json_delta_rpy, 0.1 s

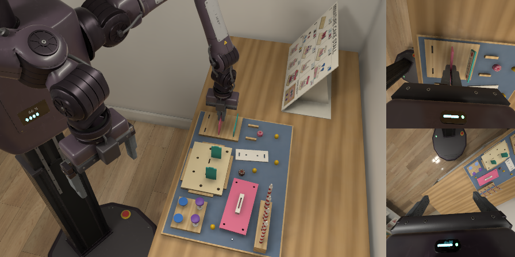R 376 -15 520, 0 0 -100, 0 100 0, 110. L 187 553 70, 0 0 -100, 86 51 0, 3. Base. Camera 782 -181 1114, -46 45 -76, 72 70 -2

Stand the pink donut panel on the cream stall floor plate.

{"left": {"position": {"x": 0.3, "y": 0.1, "z": 5.0}, "grip": 0.00}}
